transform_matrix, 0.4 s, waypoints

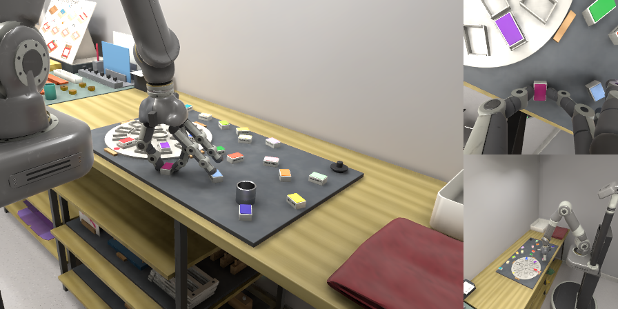R 427 29 39, 6 -4 -100, 43 -90 6, 21, tips 0 -25 175, 30 120 161, 0 20 177, -30 120 161. Base. Camera -212 -668 492, 72 56 -41, 63 -77 4
matrix: 0.902 0.428 0.064 0.427 0.431 -0.902 -0.038 0.029 0.041 0.062 -0.997 0.039; gripper: 0.021; thumb: 0.000 -0.025 0.175; index: 0.030 0.120 0.161; middle: 0.000 0.020 0.177; ring: -0.030 0.120 0.161
base: 0.000 0.000 0.000

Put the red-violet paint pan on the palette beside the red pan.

matrix: 0.901 0.428 0.064 0.429 0.431 -0.902 -0.038 0.035 0.042 0.062 -0.997 0.063; gripper: 0.006; thumb: 0.000 -0.015 0.173; index: 0.030 0.107 0.170; middle: 0.000 0.006 0.173; ring: -0.030 0.107 0.170
